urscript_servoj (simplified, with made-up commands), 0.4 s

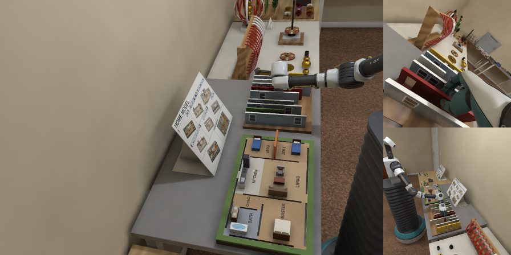R joints 13 43 57 -2 -75 93, 331 -712 85, -2 -11 -99, -25 -96 12, 14, tips 15 32 124, 23 62 126, 7 62 125, -10 40 66, -21 39 60. Torso joints 449. Base. Camera 634 797 1078, 9 -78 -62, -99 -2 -12
servoj([0.2231, 0.7496, 0.9878, -0.0392, -1.3154, 1.6221])
rq_move(217)
set_thumb([0.015, 0.032, 0.124])
set_index([0.023, 0.062, 0.126])
set_middle([0.007, 0.062, 0.125])
set_ring([-0.010, 0.040, 0.066])
set_little([-0.021, 0.039, 0.060])
set_torso([0.449])
set_base([0.000, 0.000, 0.0000])

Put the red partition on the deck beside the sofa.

rq_move(246)
set_thumb([0.015, 0.036, 0.124])
set_index([0.023, 0.056, 0.126])
set_middle([0.007, 0.057, 0.125])
set_little([-0.021, 0.039, 0.059])
set_base([0.000, 0.000, -0.0001])
